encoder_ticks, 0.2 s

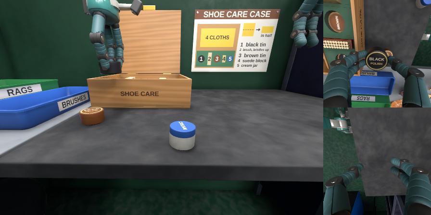R joints 140 96 -88 118 113 -96 53, 435 -293 180, 0 -1 -100, 100 -1 0, 63, tips 0 -41 145, 12 40 147, -12 40 147. L joints 119 60 -65 99 -81 100 -112, 520 125 135, 1 0 -100, -100 0 -1, 45, tips 0 32 145, 12 -30 146, -12 -31 147. Torso joints 330. Base. Head 0 17. Camera 182 0 126, 96 0 -29, 0 -100 0
3641,3136,1044,3387,3335,960,2646,63,0,-41,145,12,40,147,-12,40,147,3401,2730,1312,3178,1131,3191,771,45,0,32,145,12,-30,146,-12,-31,147,330,0,0,2048,2048,2243

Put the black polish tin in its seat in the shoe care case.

3644,3137,1046,3385,3337,956,2646,64,0,-41,145,12,40,147,-12,40,147,3409,2723,1302,3100,1115,3195,698,30,0,22,143,12,-23,145,-12,-24,145,327,0,0,2048,2050,2242
